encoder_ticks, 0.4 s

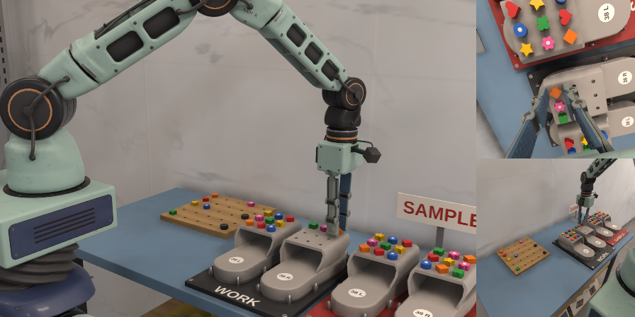R joints 49 51 19 82 -20 50 66, 489 -348 110, -1 0 -100, -100 -1 1, 28. Torso joints 417. Base. Camera -497 -849 536, 76 60 -25, 61 -79 -1
2609,2630,2267,2986,1820,2621,2797,28,417,0,0,2048

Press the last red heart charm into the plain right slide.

2593,2596,2270,3005,1832,2635,2813,32,417,0,0,2048
